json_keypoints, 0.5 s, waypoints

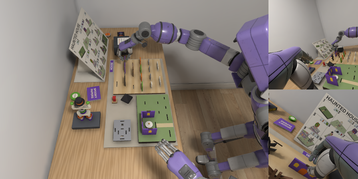R 722 -384 99, 6 0 -100, 100 6 6, 14, tips 15 32 124, 24 61 125, 6 61 125, -10 40 66. L 498 248 230, 12 -56 -82, -70 53 -47, 96, tips 15 12 123, 21 -106 124, 4 -106 125, -13 -107 122. Base. Camera 629 485 887, 2 -62 -78, -100 -4 0
{"right": {"points": [714.3, -384.2, 219.2, 704.8, -385.1, 98.4, 738.3, -383.0, 100.4], "thumb": [15.1, 32.4, 124.1], "index": [23.5, 60.9, 125.1], "middle": [6.2, 61.0, 125.3], "ring": [-10.0, 39.9, 65.7]}, "left": {"points": [483.4, 315.9, 328.2, 457.2, 279.0, 202.8, 538.8, 217.3, 257.6], "thumb": [15.1, 12.0, 123.1], "index": [21.1, -105.7, 124.2], "middle": [4.0, -106.2, 125.3], "ring": [-12.5, -106.9, 121.6]}, "base": [0.0, 0.0, 0.000]}

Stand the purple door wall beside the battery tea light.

{"right": {"points": [714.4, -384.3, 206.0, 704.5, -385.2, 85.2, 738.7, -383.1, 87.2], "thumb": [15.2, 32.1, 124.1], "middle": [6.2, 61.4, 125.4], "ring": [-10.0, 40.0, 65.4]}, "left": {"points": [483.3, 315.9, 328.2, 457.1, 279.0, 202.9, 538.6, 217.3, 257.6]}, "base": [0.3, -0.1, 0.000]}
